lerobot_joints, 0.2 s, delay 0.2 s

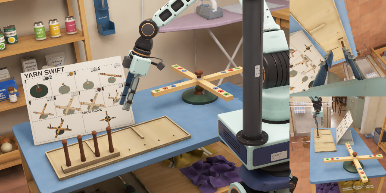R joints 5 39 60 111 -30 32 -25, 369 407 1019, 0 41 -91, -100 -2 0, 40. Torso joints 410. Camera -1073 648 1677, 89 -19 -40, -25 -96 -9
{"j1.pos": 5.0, "j2.pos": 38.9, "j3.pos": 59.7, "j4.pos": 111.0, "j5.pos": -29.6, "j6.pos": 32.3, "j7.pos": -24.9, "grip.pos": 29, "t1.pos": 410.4}

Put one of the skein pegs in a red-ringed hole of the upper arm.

{"j1.pos": -3.8, "j2.pos": 48.9, "j3.pos": 55.3, "j4.pos": 107.2, "j5.pos": -35.6, "j6.pos": 28.9, "j7.pos": -30.3, "grip.pos": 29, "t1.pos": 410.4}
